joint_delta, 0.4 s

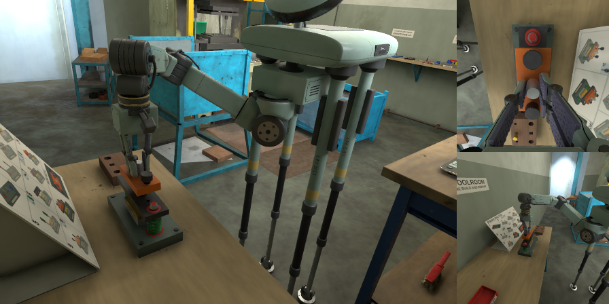R joints 60 115 -74 99 -63 101 -35, 685 -40 167, 0 0 -100, 98 -18 0, 21. Torso joints 614. Base. Camera 1000 522 523, -67 -60 -44, -69 72 7

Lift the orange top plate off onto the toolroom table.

R502502504500503503501492 B500500500
